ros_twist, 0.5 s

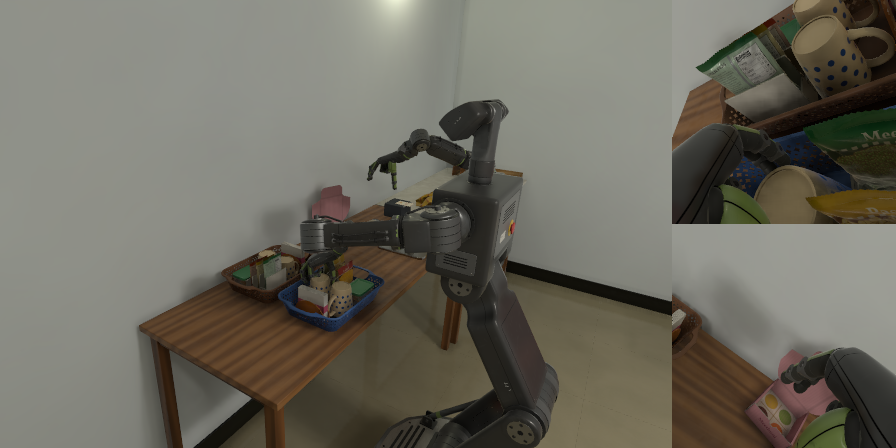R 468 -288 381, 17 -1 -99, 99 0 17, 96, tips 15 -9 124, 24 102 125, 6 102 125, -10 40 66, -21 39 59. L 508 66 92, -2 1 -100, -91 -41 1, 76, tips 15 -1 125, 24 -92 125, 7 -93 125, -10 -40 66, -22 -39 60. Base. Camera -289 1166 830, 52 -78 -36, -83 -56 2

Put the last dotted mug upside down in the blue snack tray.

right_twist: {linear: {x: 0.000, y: 0.000, z: 0.000}, angular: {x: 0.00, y: 0.00, z: 0.00}}
right_gripper: {position: 0.096}
right_thumb: {thumb_x: 0.000, thumb_y: 0.000, thumb_z: 0.000}
right_index: {index_x: 0.000, index_y: 0.000, index_z: 0.000}
right_middle: {middle_x: 0.000, middle_y: 0.000, middle_z: 0.000}
right_ring: {ring_x: 0.000, ring_y: 0.000, ring_z: 0.000}
right_little: {little_x: 0.000, little_y: 0.000, little_z: 0.000}
left_twist: {linear: {x: -0.004, y: 0.020, z: 0.145}, angular: {x: 0.01, y: -0.02, z: 0.02}}
left_gripper: {position: 0.076}
left_thumb: {thumb_x: 0.000, thumb_y: 0.000, thumb_z: 0.000}
left_index: {index_x: 0.000, index_y: 0.000, index_z: 0.000}
left_middle: {middle_x: 0.000, middle_y: 0.000, middle_z: 0.000}
left_ring: {ring_x: 0.000, ring_y: 0.000, ring_z: 0.000}
left_little: {little_x: 0.000, little_y: 0.000, little_z: 0.000}
cmd_vel: {linear: {x: 0.000, y: 0.000}, angular: {z: 0.000}}
